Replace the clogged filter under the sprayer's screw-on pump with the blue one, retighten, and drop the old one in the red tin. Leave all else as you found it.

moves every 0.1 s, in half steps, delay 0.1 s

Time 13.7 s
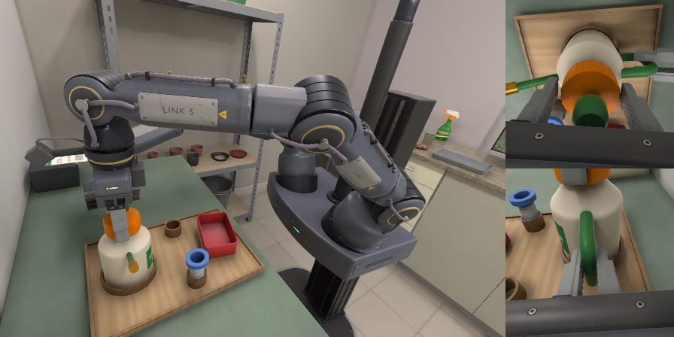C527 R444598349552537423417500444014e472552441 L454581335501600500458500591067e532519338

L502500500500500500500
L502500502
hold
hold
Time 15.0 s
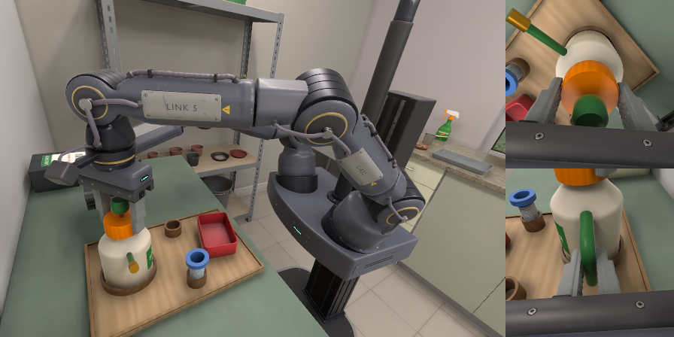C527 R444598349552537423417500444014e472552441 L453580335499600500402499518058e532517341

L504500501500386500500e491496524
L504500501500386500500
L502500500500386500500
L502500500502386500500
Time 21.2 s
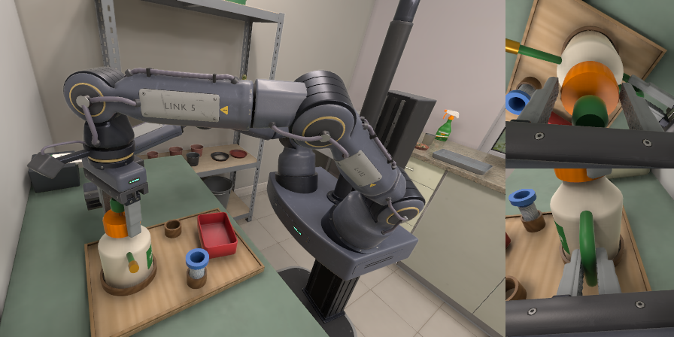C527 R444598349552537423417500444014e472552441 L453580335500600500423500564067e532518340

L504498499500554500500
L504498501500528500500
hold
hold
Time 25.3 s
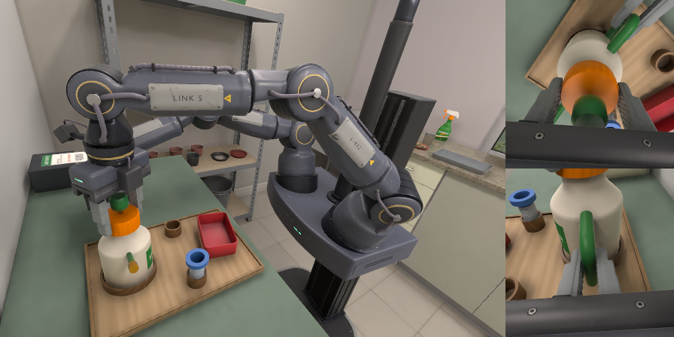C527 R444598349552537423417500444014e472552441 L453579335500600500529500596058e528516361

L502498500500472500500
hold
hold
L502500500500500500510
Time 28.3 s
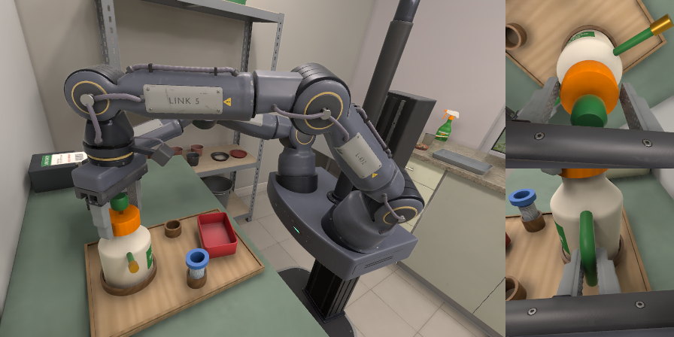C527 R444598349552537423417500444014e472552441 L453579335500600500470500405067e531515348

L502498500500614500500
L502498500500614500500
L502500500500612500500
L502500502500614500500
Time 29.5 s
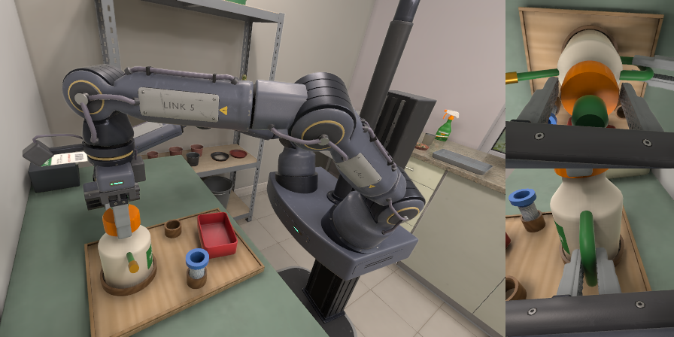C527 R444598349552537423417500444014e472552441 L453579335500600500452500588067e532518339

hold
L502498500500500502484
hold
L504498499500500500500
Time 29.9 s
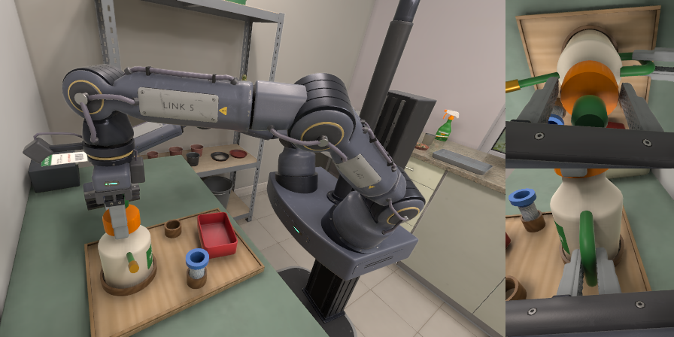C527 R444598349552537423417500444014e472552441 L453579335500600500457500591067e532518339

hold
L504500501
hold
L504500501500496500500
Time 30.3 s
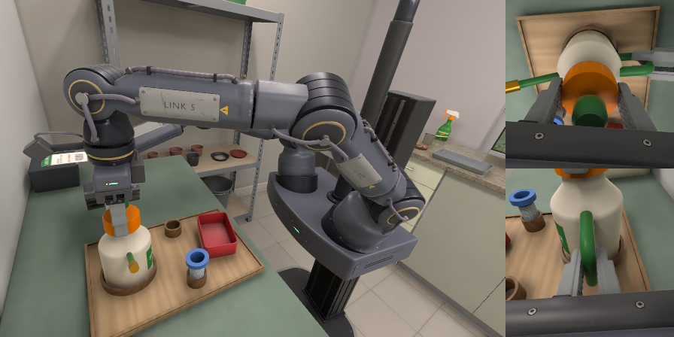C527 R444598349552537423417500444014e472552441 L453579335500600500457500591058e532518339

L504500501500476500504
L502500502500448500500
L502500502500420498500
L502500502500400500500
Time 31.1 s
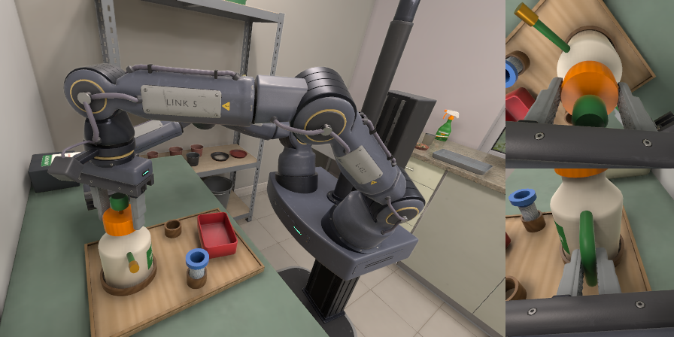C527 R444598349552537423417500444014e472552441 L453579335500600500401500510058e532517342

L502500502500386500500
L502500502500388500500
L502500502500388500500
L502500502500386500500
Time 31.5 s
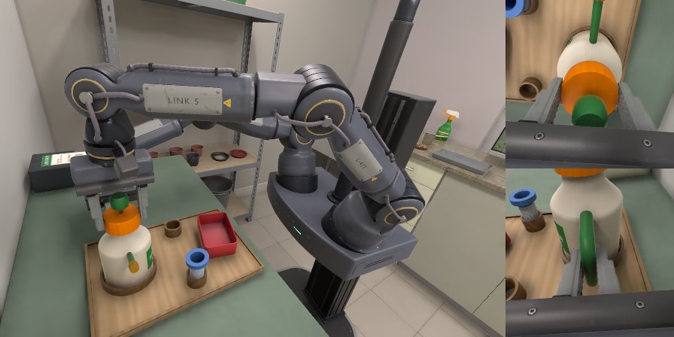C527 R444598349552537423417500444014e472552441 L454579335500600500424500435058e532516345

L502500500500386500500
L502500500500386500500
L502500500500388500500
L502500500500388500500
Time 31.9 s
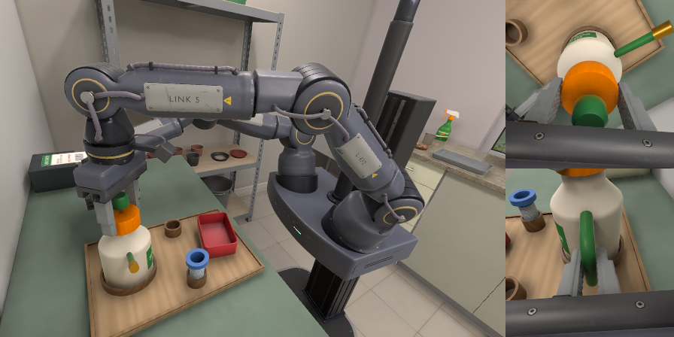C527 R444598349552537423417500444014e472552441 L454578335500600500495500400058e531515348

L502500500500388500500
L502500500500386500500
L502500500500384500500
L502500500500386500500
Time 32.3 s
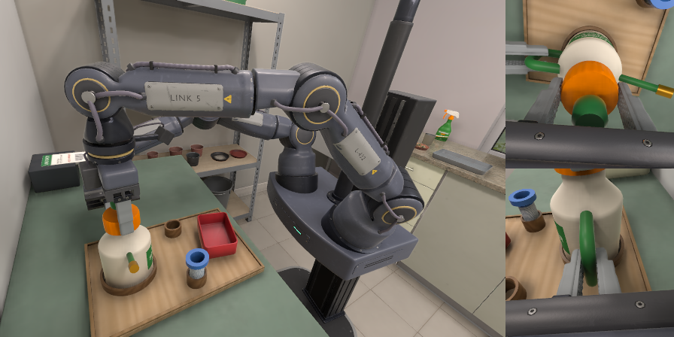C527 R444598349552537423417500444014e472552441 L454578335500600500569500428058e530515352

L502500500500388500500
L502500500500390500500
L502500500500390500500
L502500500500388500500e491506522
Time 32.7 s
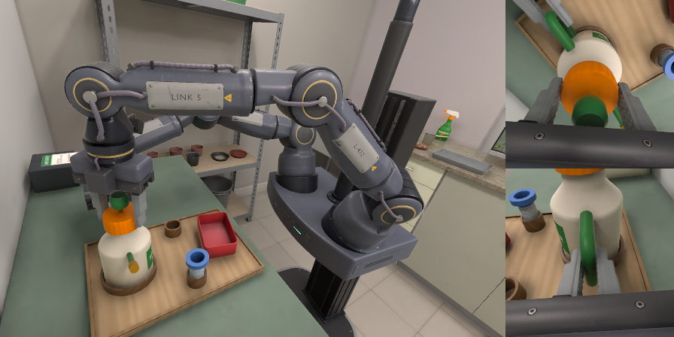C527 R444598349552537423417500444014e472552441 L453578335500600500600500499058e530515355

L502500500500386500500
L502500500498388500500
L504498499500386500500
L504498499500390500500
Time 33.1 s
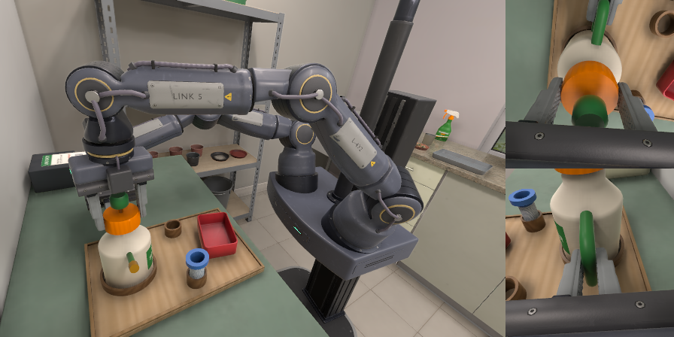C527 R444598349552537423417500444014e472552441 L453578335500600500569500573058e528515359

L504498499500408500500
L504496499500430500500
L504494499500460500500
L502492500
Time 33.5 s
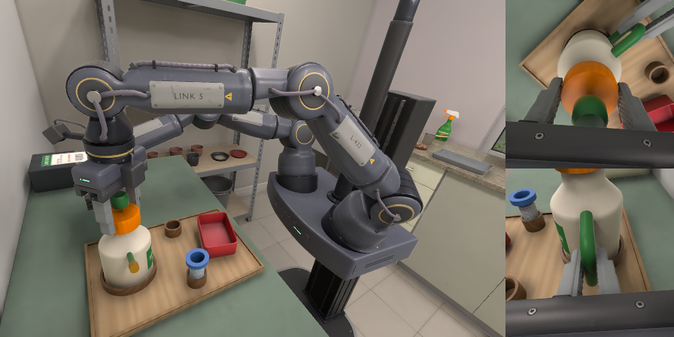C527 R444598349552537423417500444014e472552441 L453578335500600501516500599058e528515361

hold
hold
hold
L502492502500504500500
L504482501500508500500
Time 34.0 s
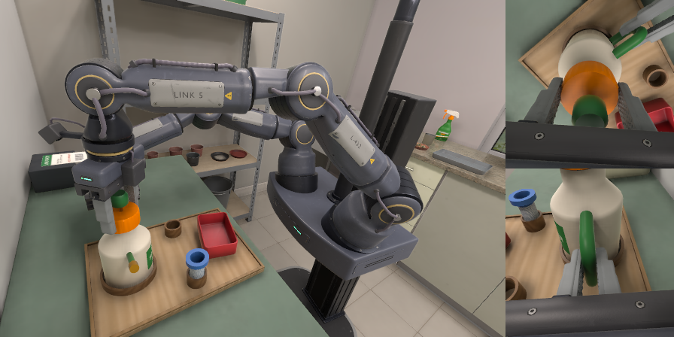C527 R444598349552537423417500444014e472552441 L453577335500600500513500599058e528515361

L504468499500512500500
L502454500500518500500
L502444502500524500500
L505442507500528500500
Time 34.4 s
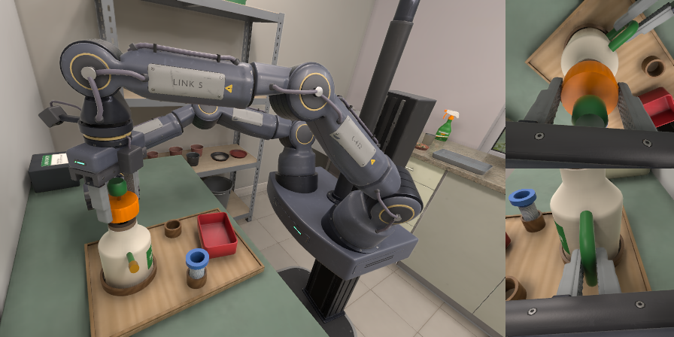C527 R444598349552537423417500444014e472552441 L453570335500600500524500597058e528515360

L511452519500530500500
L515464530500532500500
L521480543500532500500
L525492557500534500500
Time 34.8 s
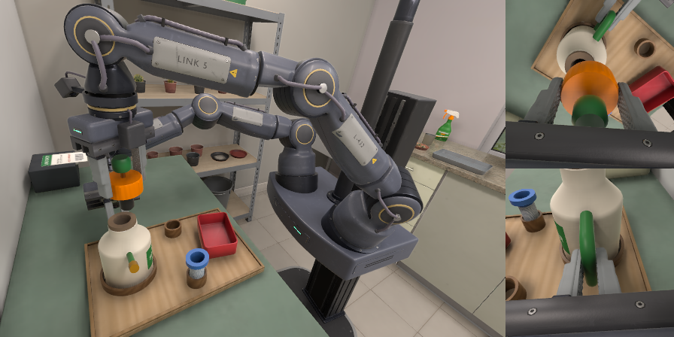C527 R444598349552537423417500444014e472552441 L455561340500600500545500589058e530513361

L528510563500536500500
L527522561500534500500
L525538557500534500500
L524550555500532500500
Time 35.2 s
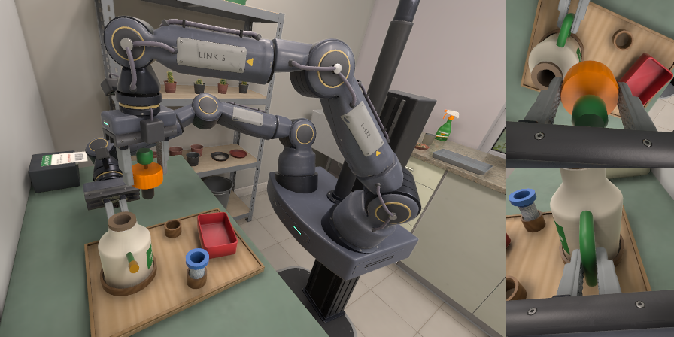C527 R444598349552537423417500444014e472552441 L460564352500600500565500576058e536505367

L522560553500532500500
L522564549500532500500
L521568543500530500500
L518570538500530500500
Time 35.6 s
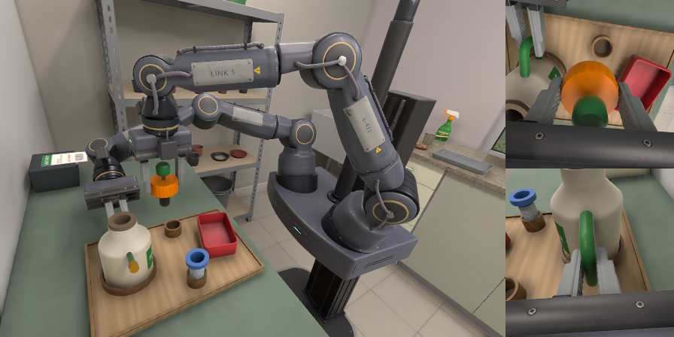C527 R444598349552537423417500444014e472552441 L464577363500600500581500558058e540502372

L512564526500526500500
L508554515502520502500
L505542505502514500500
L504526501500510500500
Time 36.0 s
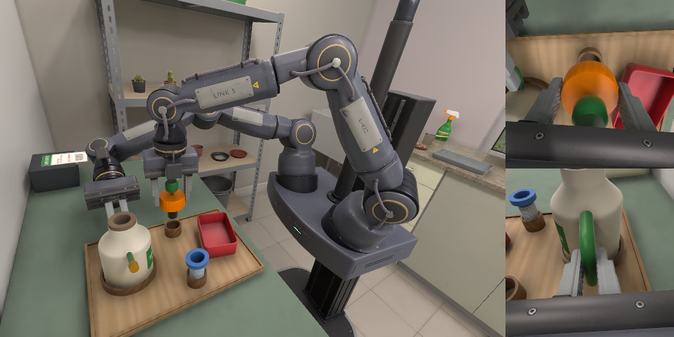C527 R444598349552537423417500444014e472552441 L466590368500600500590500543058e540503374

L502512500
hold
hold
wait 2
L502504500
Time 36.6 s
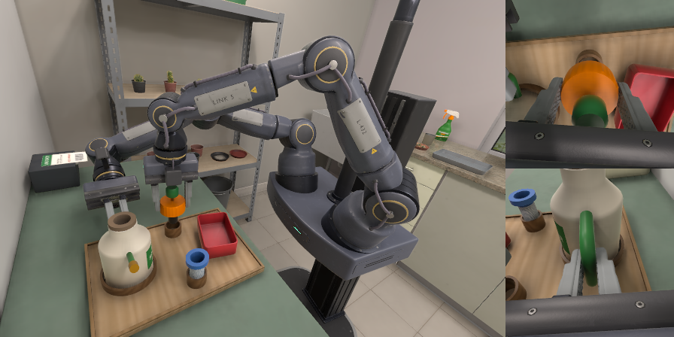C527 R444598349552537423417500444014e472552441 L466593368500600500591500541058e539504374

L502512500
L502524500
L502532500
L502534500
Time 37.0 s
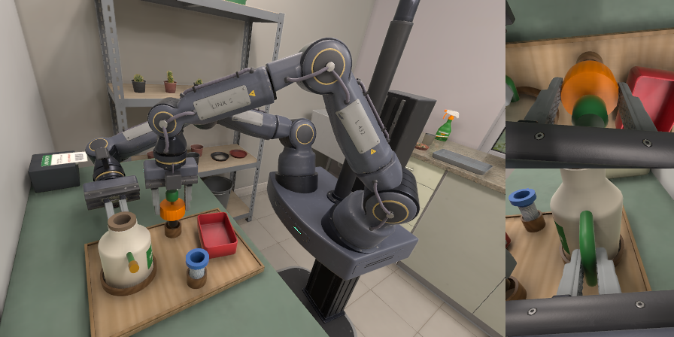C527 R444598349552537423417500444014e472552441 L466596368500600500591500541058e538504374

L504528499
L502518500
L502508500
L502502502
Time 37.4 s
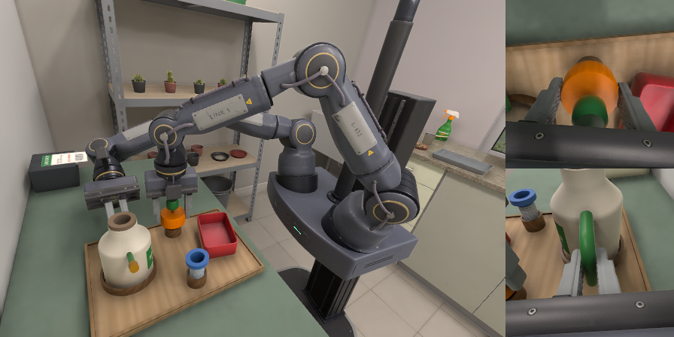C527 R444598349552537423417500444014e472552441 L466602368500600500591500541058e536506374

hold
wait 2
L502500500500500500514
hold
hold
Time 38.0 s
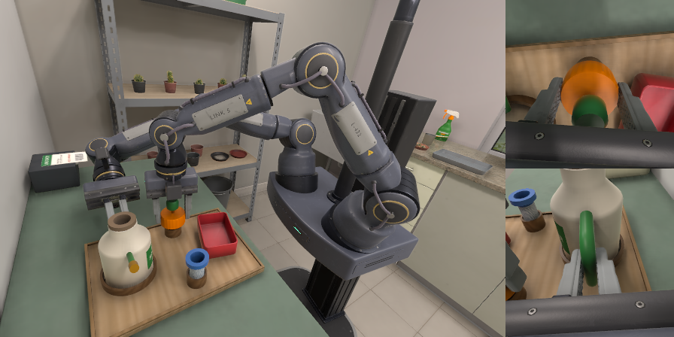C527 R444598349552537423417500444014e472552441 L466602368500600500591500541058e535506374

hold
hold
hold
hold
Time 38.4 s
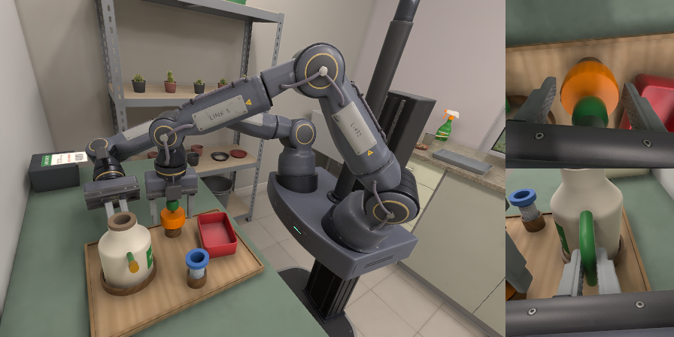C527 R444598349552537423417500444014e472552441 L466602368500600500591500541072e535507374

hold
L502488500
L502472500
L502450500
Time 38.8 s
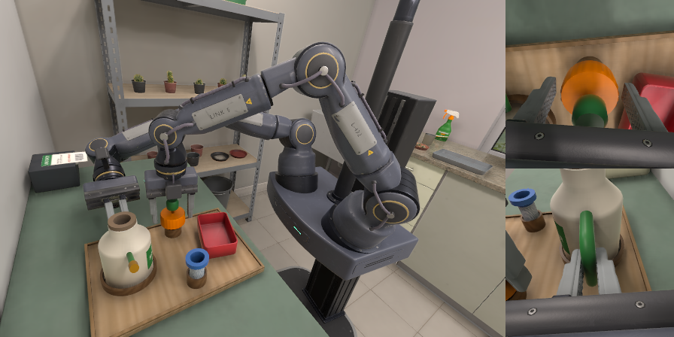C527 R444598349552537423417500444014e472552441 L466601368500600500591500541072e536506374

L502432498
L501424494502496502500
L498422488505490505500
L493436481507484507500
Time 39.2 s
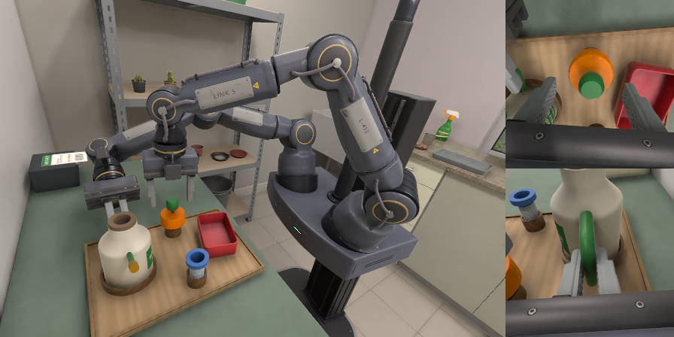C527 R444598349552537423417500444014e472552441 L466587367499600501590500543072e540503373

L490448473510478511500
L487462468512474512500
L486466464512470514500
L484468462512470514500
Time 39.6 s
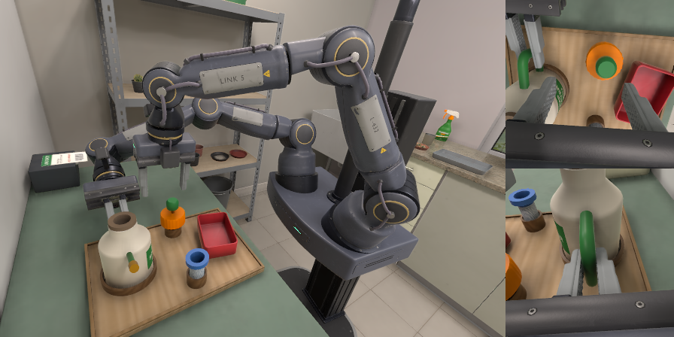C527 R444598349552537423417500444014e472552441 L463577361491599507582503557072e544499369

L484470462512470514500
L484474460512470514500
L482480460514470514496
L483488456514470514500
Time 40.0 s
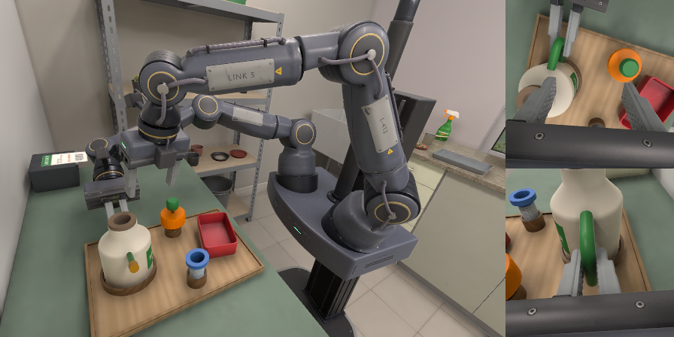C527 R444598349552537423417500444014e472552441 L459571353479597513567505574072e547497364

L481494454512468514493
L481498452512468514500
L481500454512470514500
L486502458510474515500
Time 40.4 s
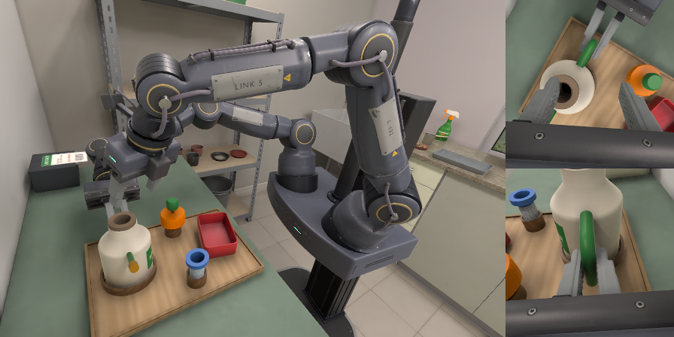C527 R444598349552537423417500444014e472552441 L455570343466593516548503588065e548497359

L486502464510478513497
L490500473507482509500
L493500483505488505500
L499500494
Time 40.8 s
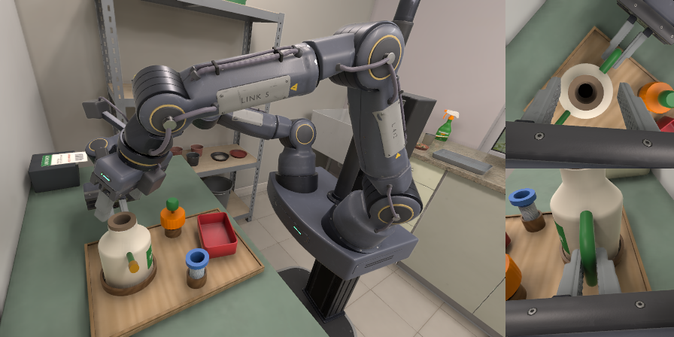C527 R444598349552537423417500444014e472552441 L452571336457589516534500594062e548497355

hold
hold
L502502502
L502506502500500500497
L502514500
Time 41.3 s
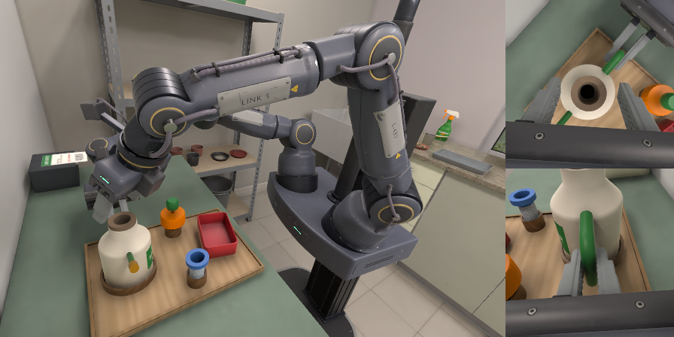C527 R444598349552537423417500444014e472552441 L452571336456588516533500594062e548498355

L502520500
L504524499
L504522501
L502516502
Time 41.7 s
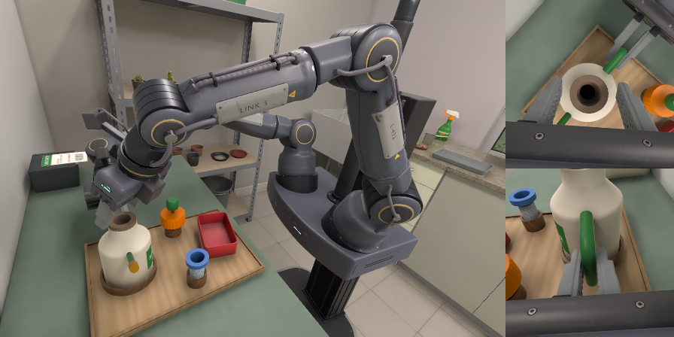C527 R444598349552537423417500444014e472552441 L452575336456588516533500594059e547498354

L502510500
hold
hold
hold
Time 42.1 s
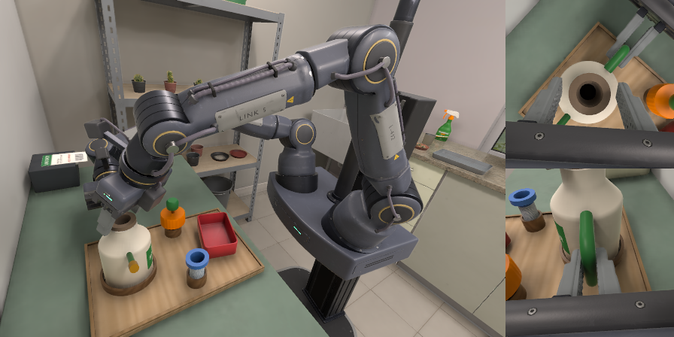C527 R444598349552537423417500444014e472552441 L452578336456588516533500594059e546499354

L502498502500500500480
hold
hold
hold
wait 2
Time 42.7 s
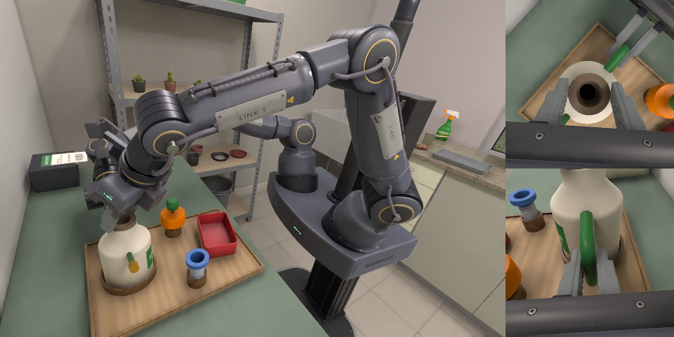C527 R444598349552537423417500444014e472552441 L452578336456588516533500594045e546499354

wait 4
L502496500
L502492500
L502486500
L502476502
L502466502
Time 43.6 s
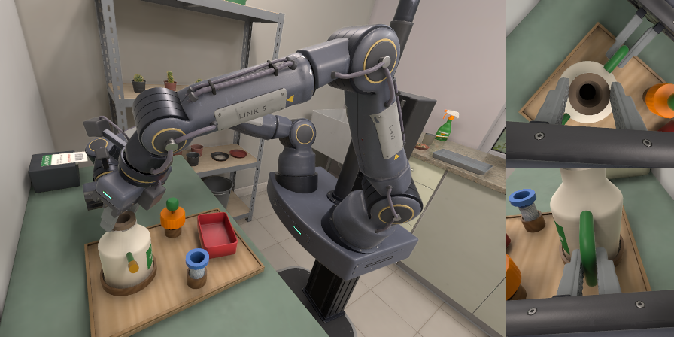C527 R444598349552537423417500444014e472552441 L452577336456589516533500594044e547499354

L502458502
L502450500
L502442500
L502442500
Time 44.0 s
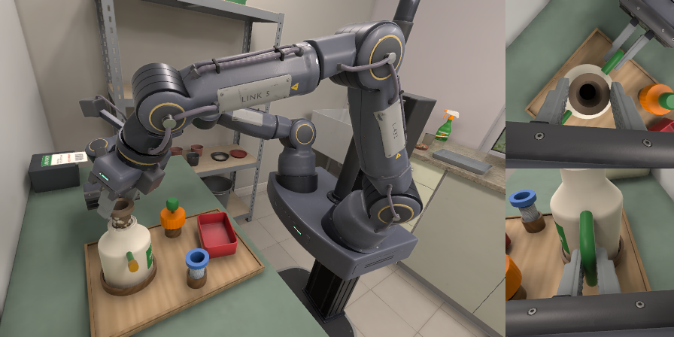C527 R444597349552537423417500444014e472552441 L452568336456589516533500594044e548497355

L504450501
L504466501
L502482500
L502492500
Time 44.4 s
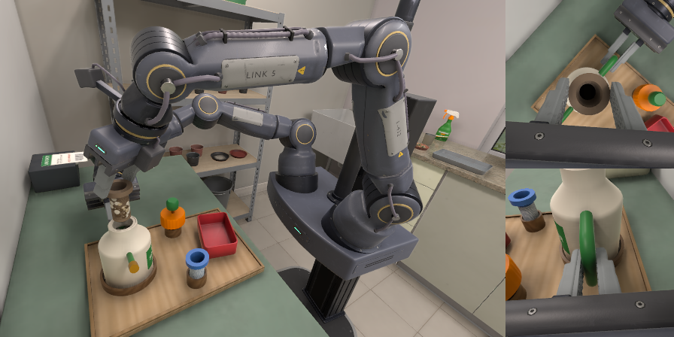C527 R444598349552537423417500444014e472551441 L452560336456588516533500594044e550496355

hold
hold
hold
L511500508
L523500517
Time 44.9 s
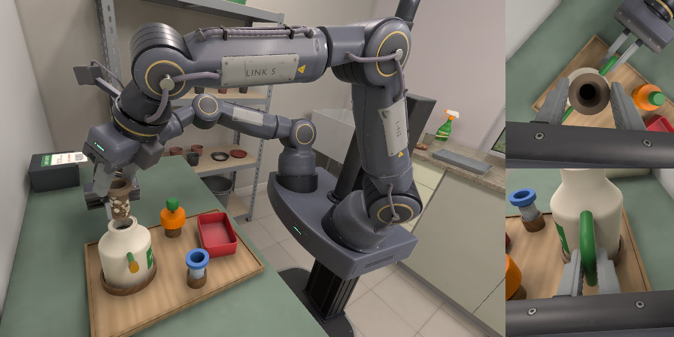C527 R444598349552538423417500444014e472552441 L452559336456588516533500594044e550496355

L541498528e533478519
L557498540e550472521
L571504552
L580512559
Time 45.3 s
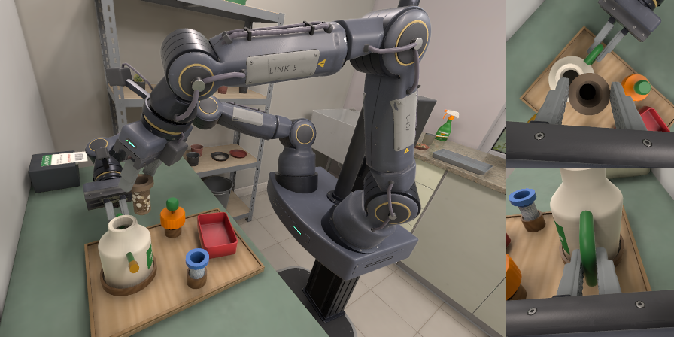C527 R444598349552537423417500444014e472552441 L461559343456588516533500594044e558491358

L582522558
L581530556500500500500
L579538555
L577544557
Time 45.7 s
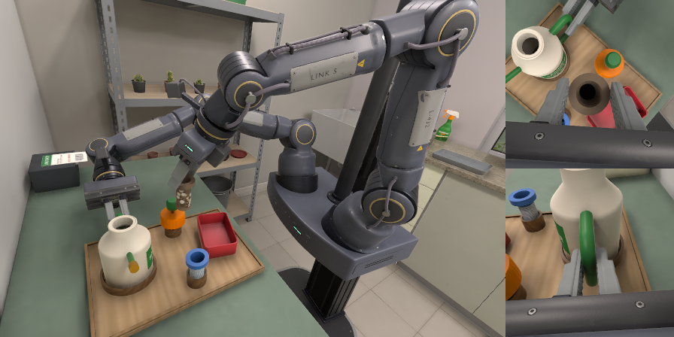C527 R444598349552538423417500444014e472552441 L477565355455588516533500594044e574485360

L569550552
L559556544
L543564528
L527570518
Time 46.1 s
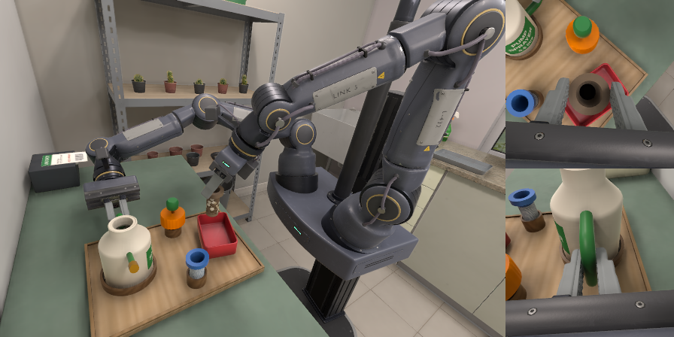C527 R444598349552538423417500444014e472552441 L491576364456588516533500594044e584484360

L514574510
L507568503
L504556499
L502540500
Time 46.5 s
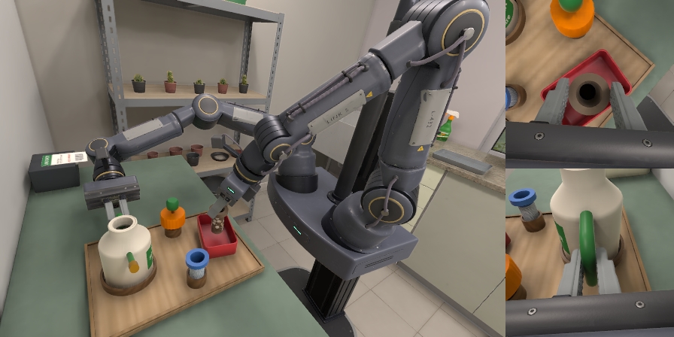C527 R444598349552537423417500444014e472552441 L493591366456588516533500594044e577485360

L502522502
L502510502
hold
hold
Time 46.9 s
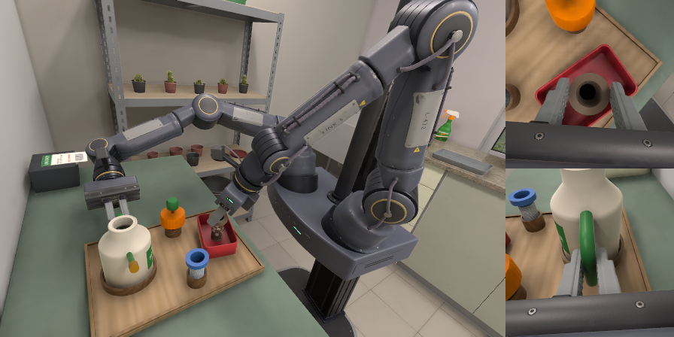C527 R444598349552538423417500444014e472552441 L493595366456588516533500594044e573486359

hold
L502496500
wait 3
L502502502500500500518
hold
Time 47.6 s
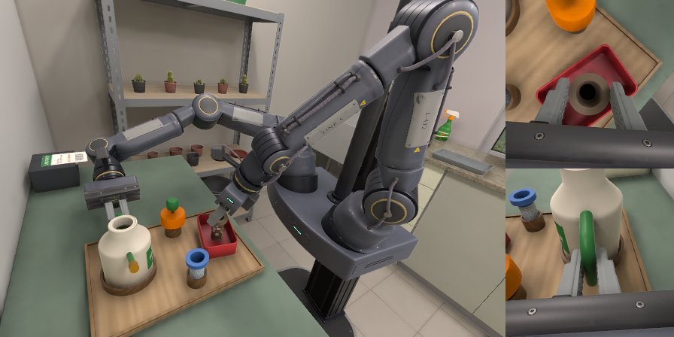C527 R444598349552538423417500444014e472552441 L493595366456588516533500594044e573486359

hold
hold
hold
hold
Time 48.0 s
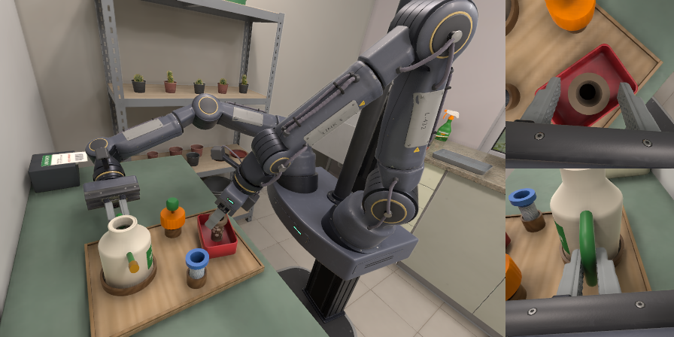C527 R444598349552538423417500444014e472552441 L493596366456588516533500594062e572486359

hold
hold
L500492500
L500486500
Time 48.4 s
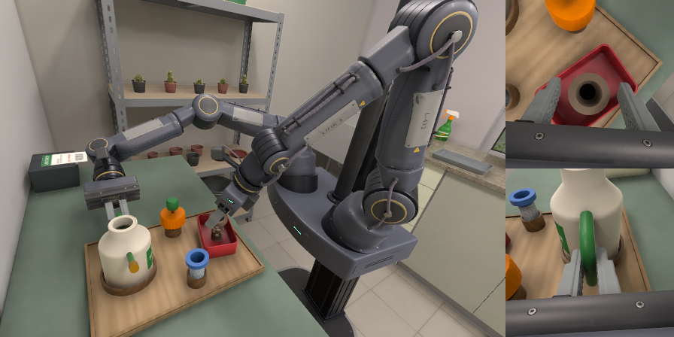C527 R444598349552538423417500444014e472552441 L493595366456588516533500594062e572486359

L499476496
L500468488
L495468468
L490478447
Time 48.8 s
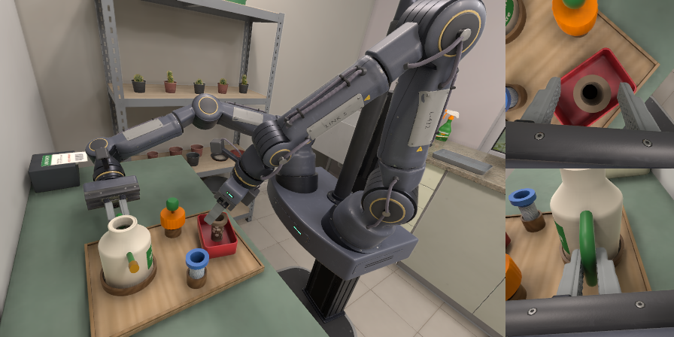C527 R444598349552538423417500444014e472552441 L492590364456588516533500594062e575485359

L486490421
L482498406
L481504402
L485506413
